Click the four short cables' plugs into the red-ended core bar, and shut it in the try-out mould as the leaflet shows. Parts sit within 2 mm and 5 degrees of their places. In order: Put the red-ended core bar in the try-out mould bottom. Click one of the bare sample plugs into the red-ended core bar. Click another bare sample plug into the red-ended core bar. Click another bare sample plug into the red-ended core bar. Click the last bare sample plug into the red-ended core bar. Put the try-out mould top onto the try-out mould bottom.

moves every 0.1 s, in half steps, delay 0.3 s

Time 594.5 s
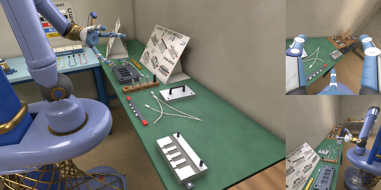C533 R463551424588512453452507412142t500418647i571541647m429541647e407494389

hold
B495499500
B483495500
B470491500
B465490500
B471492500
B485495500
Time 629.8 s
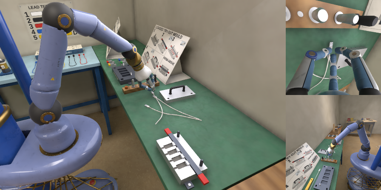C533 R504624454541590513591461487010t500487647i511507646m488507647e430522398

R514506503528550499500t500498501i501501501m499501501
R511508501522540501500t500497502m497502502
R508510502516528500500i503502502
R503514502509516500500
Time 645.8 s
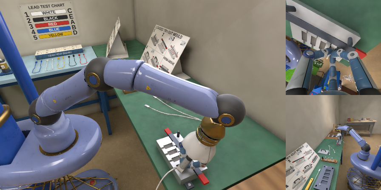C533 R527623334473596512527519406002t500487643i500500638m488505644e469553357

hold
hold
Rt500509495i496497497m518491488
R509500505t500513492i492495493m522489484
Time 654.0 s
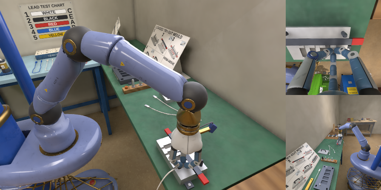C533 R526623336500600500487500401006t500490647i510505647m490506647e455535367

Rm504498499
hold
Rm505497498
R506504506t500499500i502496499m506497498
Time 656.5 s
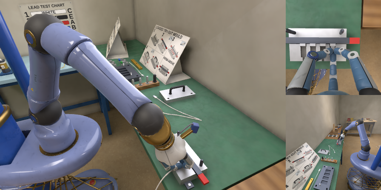C533 R524622334541590517493522403003t500490647i508505646m492504646e438525360

Rm506499497
hold
R506502501
R508502502m506500498
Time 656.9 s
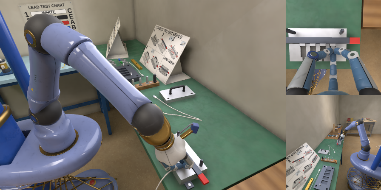C533 R524622334541590517493522403003t500490647i508505646m492504646e438525360

R510502503m506500498
R510502503
R510502503
R510502503
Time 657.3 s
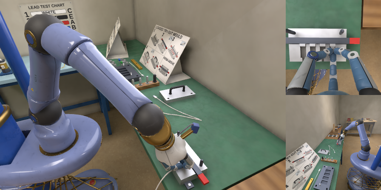C533 R525622335541590517493522403003t500490647i508505646m492504646e438526360

R509504505
hold
hold
hold
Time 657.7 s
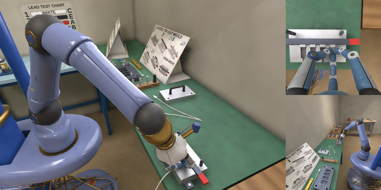C533 R525622335540590517492522403004t500490647i508505646m490505647e439526360

Rm509499497
R510504503
R511504504
hold
R513506505m510499497
R515506506
hold
R515508506m512498496
hold
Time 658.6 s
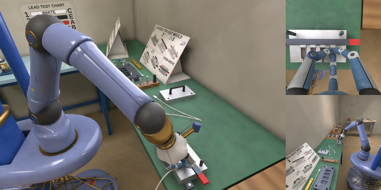C533 R525622335540590517492522403005t500490647i508505646m489505647e439526360

R502504501500500500500m513498495
hold
R504504500501500498500m512498495
hold
hold
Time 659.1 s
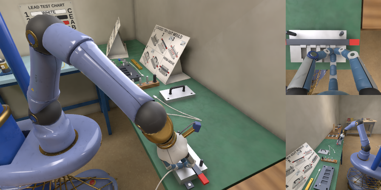C533 R525622335539590517492521403004t500490647i508505646m491505647e439526360

R508502502
Rm511498495
Rt500498500i502501500m510499495
R504502500501500498500t500493499i507504500m504502495
R501498498t500488500i510506500m499506496
R501490498i509505500m497507496
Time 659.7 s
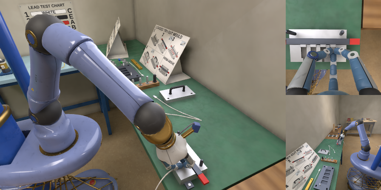C533 R525622335540590517492522403004t500490647i509505646m491505647e439526360

R500482500m493505499
R500470504498498499500m491502503
R501458510495494497500m492500504
R497448521485486494500
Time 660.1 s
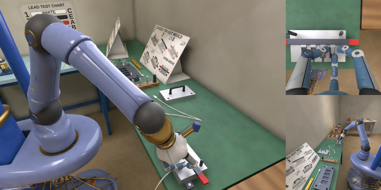C533 R525620335541590517493522403023t500478647i518510646m489511642e438525360

R492446535475478491500
R488450551466468488500
R485454560458460486500
R482460565455454486500
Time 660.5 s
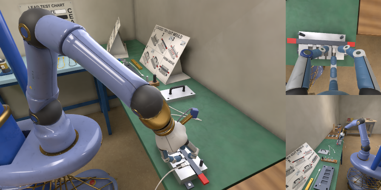C533 R524610339544589512503512401028t500478647i519511646m482511646e431521365

R479466571456450489500
R481474576461446492500
R481480576464444494500
R481482576466442495500
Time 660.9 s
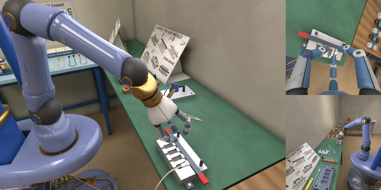C533 R521602351550586500531482407028t500478647i519511646m481511646e420517372

R477482579466442495500
R477486579467442498500
R480492578466440499500
R480498578469440503500
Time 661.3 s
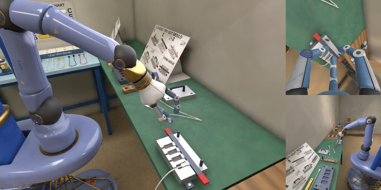C533 R516597369556583499567454441028t500478647i519511646m481511646e406515378

R478502577470442509500
R479508575473440512500
R479514575473440515500
R479516575475440516500
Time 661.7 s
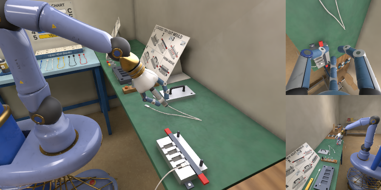C533 R511596386554584504584447489028t500478647i519511646m481511646e401515379

R480518578477438517500
R480524578480442523500
R481530579481448531500
R482538577480456537500
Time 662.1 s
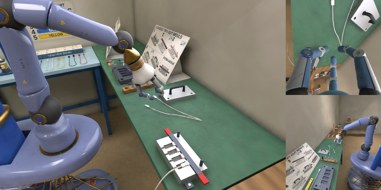C533 R507599401543590508584457532028t500478647i519511646m481511646e404515380

R485546572482464540500
R489550558487472536500
R492552544492480527500
R494548524496490516500
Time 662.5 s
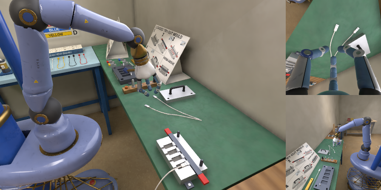C533 R501606418517598505573484567028t500478647i519511646m481511646e418516383

R497544510499496506500
R499530502
R500518500500500500500
hold
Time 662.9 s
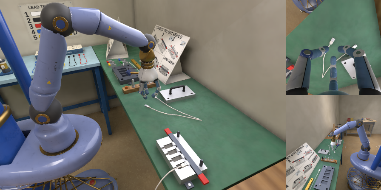C533 R499618426499600500565500576028t500478647i519511646m481511646e435523388

R500502500
hold
hold
R499510497
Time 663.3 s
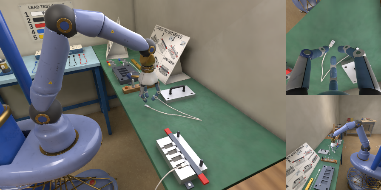C533 R499621426499600500565501576028t500478647i519511646m481511646e436523388

R497520496
R497528498499500497500
R497532498
R497530498
R500524500
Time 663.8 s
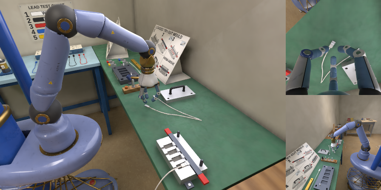C533 R499623425499600500565501576028t500478647i519511646m481511646e437523388

R500516500
R500510500
hold
hold
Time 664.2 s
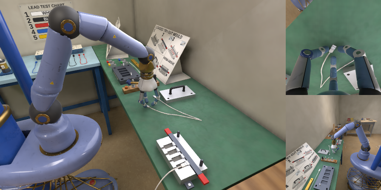C533 R499629425500600500565500576028t500478647i519511646m481511646e439524389

Rt500503500i498499500m502499500
Rt500505500i496498500m504498500
R503502499
Rt500505500i496498500m504497500
Rt500505500i496498500m504497500
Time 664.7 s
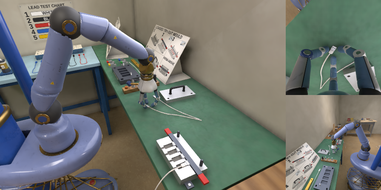C533 R498630425500600500565500576026t500479647i518510646m482511646e439525389

Ri496498500m504497500
Rt500501500i496498500m504498500
Rt500499500i496497500m500500499
Ri496497500m499500500
